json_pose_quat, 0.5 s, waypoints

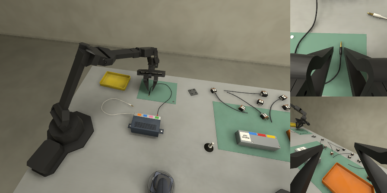R 297 -551 203, 78 63 -3, 60 -73 33, 66. L 425 200 35, -47 -16 -87, -18 98 -8, 22. Camera -90 28 659, 57 23 -79, 37 -93 0
{"right": {"position": [0.297, -0.551, 0.203], "rotation": [0.117, -0.626, -0.350, -0.687], "gripper": 0.066}, "left": {"position": [0.425, 0.200, 0.035], "rotation": [0.248, 0.078, -0.964, 0.063], "gripper": 0.022}}

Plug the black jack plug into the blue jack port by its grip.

{"left": {"position": [0.427, 0.204, 0.015], "rotation": [0.249, 0.081, -0.963, 0.065]}}
